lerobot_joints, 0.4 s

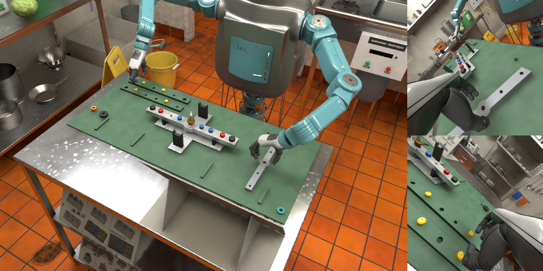R joints 67 96 -76 127 57 -46 45, 412 -406 58, 0 1 -100, 100 1 0, 17, tips 17 25 107, 17 69 108, 6 44 74. L joints 79 42 -69 61 110 -81 -77, 556 263 48, 0 0 -100, 2 100 0, 50, tips 15 -14 125, 21 -79 126, 4 -79 126. Torso joints 308. Base. Camera 1410 473 978, -63 -34 -70, -49 87 1
{"right_j1.pos": 67.2, "right_j2.pos": 95.9, "right_j3.pos": -75.5, "right_j4.pos": 127.0, "right_j5.pos": 57.3, "right_j6.pos": -46.2, "right_j7.pos": 45.1, "right_grip.pos": 17, "right_thumb_x.pos": 17.4, "right_thumb_y.pos": 24.9, "right_thumb_z.pos": 107.0, "right_index_x.pos": 16.9, "right_index_y.pos": 69.3, "right_index_z.pos": 107.9, "right_middle_x.pos": 6.5, "right_middle_y.pos": 43.6, "right_middle_z.pos": 73.8, "left_j1.pos": 78.7, "left_j2.pos": 41.6, "left_j3.pos": -69.2, "left_j4.pos": 60.8, "left_j5.pos": 110.1, "left_j6.pos": -80.9, "left_j7.pos": -77.4, "left_grip.pos": 52, "left_thumb_x.pos": 15.2, "left_thumb_y.pos": -14.0, "left_thumb_z.pos": 124.5, "left_index_x.pos": 21.0, "left_index_y.pos": -78.9, "left_index_z.pos": 125.5, "left_middle_x.pos": 4.4, "left_middle_y.pos": -79.1, "left_middle_z.pos": 125.6, "t1.pos": 307.6, "forward.pos": 0.0, "left.pos": 0.0, "turn_left.pos": 0.0}

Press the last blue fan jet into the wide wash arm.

{"right_j1.pos": 63.2, "right_j2.pos": 102.9, "right_j3.pos": -78.9, "right_j4.pos": 121.7, "right_j5.pos": 63.0, "right_j6.pos": -34.1, "right_j7.pos": 34.7, "right_grip.pos": 17, "right_thumb_x.pos": 17.5, "right_thumb_y.pos": 24.4, "right_thumb_z.pos": 107.0, "right_index_x.pos": 16.9, "right_index_y.pos": 70.0, "right_index_z.pos": 107.9, "right_middle_x.pos": 6.5, "right_middle_y.pos": 43.6, "right_middle_z.pos": 73.1, "left_j1.pos": 78.7, "left_j2.pos": 41.6, "left_j3.pos": -69.3, "left_j4.pos": 60.8, "left_j5.pos": 110.1, "left_j6.pos": -80.9, "left_j7.pos": -77.4, "left_grip.pos": 52, "left_thumb_x.pos": 15.3, "left_thumb_y.pos": -13.6, "left_thumb_z.pos": 124.5, "left_index_x.pos": 21.7, "left_index_y.pos": -79.0, "left_index_z.pos": 125.5, "left_middle_x.pos": 4.4, "left_middle_y.pos": -78.9, "left_middle_z.pos": 125.6, "t1.pos": 307.6, "forward.pos": 0.0, "left.pos": 0.0, "turn_left.pos": 0.0}
